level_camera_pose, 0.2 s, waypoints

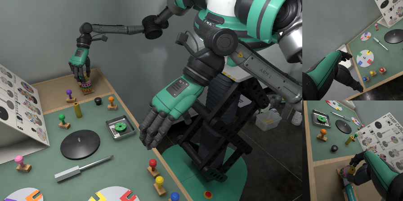R -326 559 926, 0 100 0, -31 0 -95, 31, tips 15 23 125, 24 69 125, 6 70 125, -10 40 65, -22 39 59. L 28 372 381, 0 100 0, 89 0 46, 96, tips 15 12 123, 21 -106 124, 4 -106 125, -12 -107 122, -28 -104 102. Base. Camera 640, -1 60 80, 100 2 0
R419640482500600500469500405031t500500500i500500500m500500500r500500500l500500500 L507593345500600500589500546096t500500500i500500500m500500500r500500500l500500500 B500500500

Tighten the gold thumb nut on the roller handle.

R418639481500600499522499402032r500501500
